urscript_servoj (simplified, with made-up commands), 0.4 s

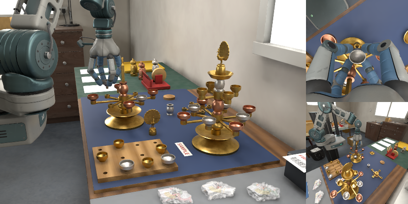R joints 50 -107 27 96 0 57 42, 391 219 168, 0 0 -100, 97 26 0, 34, tips 0 -25 158, 27 0 157, 0 28 158, -27 0 157. Torso joints 587. Base. Camera 270 -872 460, 25 91 -33, 96 -27 0
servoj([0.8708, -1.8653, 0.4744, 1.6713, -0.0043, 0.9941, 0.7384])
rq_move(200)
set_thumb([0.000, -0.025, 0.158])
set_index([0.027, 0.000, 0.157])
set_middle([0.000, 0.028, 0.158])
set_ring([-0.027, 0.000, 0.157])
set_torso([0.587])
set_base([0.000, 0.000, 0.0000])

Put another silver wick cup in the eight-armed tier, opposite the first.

servoj([0.8750, -1.8690, 0.5123, 1.6971, -0.0038, 0.9302, 0.7374])
rq_move(224)
set_thumb([0.000, -0.016, 0.154])
set_index([0.014, 0.002, 0.151])
set_middle([0.000, 0.013, 0.152])
set_ring([-0.015, 0.002, 0.152])
